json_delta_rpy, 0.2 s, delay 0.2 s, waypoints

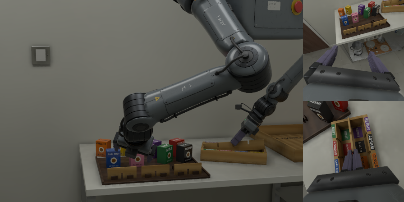R 417 -313 77, 41 44 -80, 73 -68 1, 6. L 147 358 199, 74 -37 -56, -59 -75 -30, 94. Base. Camera -946 981 568, 84 -52 -17, -53 -85 1

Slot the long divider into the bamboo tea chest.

{"right": {"position": {"x": -1.5, "y": -3.1, "z": 3.3}, "rotation": {"roll": 0.3, "pitch": 0.0, "yaw": 0.3}, "grip": 0.00}, "left": {"position": {"x": -0.9, "y": -0.5, "z": 0.5}}, "base": {"forward": -0.1, "left": 0.0, "turn_left": 0.0}}
